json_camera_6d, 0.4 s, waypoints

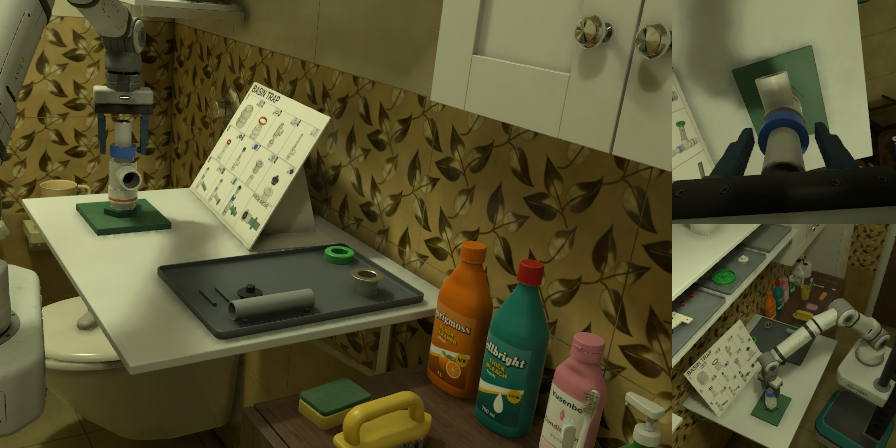R -431 -154 1516, -9 94 31, -93 3 -36, 67. Base. Camera 525, 9 -94 -31
{"arm": {"position": [-0.431, -0.154, 1.516], "rotation": [0.344, 0.327, -0.880, -0.934, 0.026, -0.356], "gripper": 0.067}, "base": [0.000, 0.000, 0.000]}

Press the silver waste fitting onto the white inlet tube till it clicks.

{"arm": {"position": [-0.417, -0.241, 1.486], "rotation": [0.345, 0.327, -0.880, -0.934, 0.026, -0.356], "gripper": 0.067}, "base": [0.000, 0.000, 0.000]}
